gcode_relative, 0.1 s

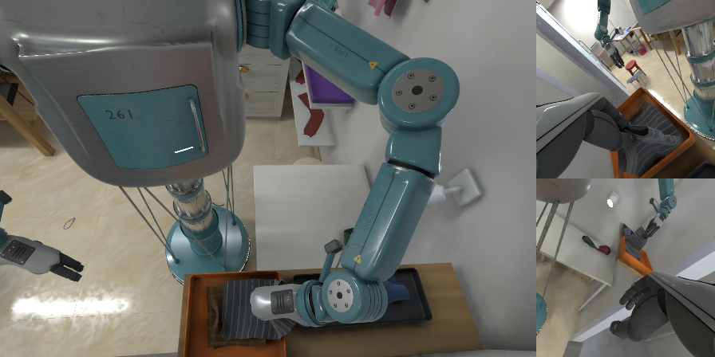R 281 -246 413, 5 7 -100, 53 84 9, 32, tips 15 23 124, 21 70 126, 4 71 125. L 460 168 478, 0 0 -100, 16 99 0, 0, tips 14 -39 125, 21 -50 125, 4 -48 126. Base. Camera 512 108 1079, -48 18 -86, 23 97 8

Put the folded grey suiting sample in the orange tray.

T2 G91 G1 X-1.3 Y-4.2 Z-3.0 A1.9 B-0.3 C0.0 S0.0
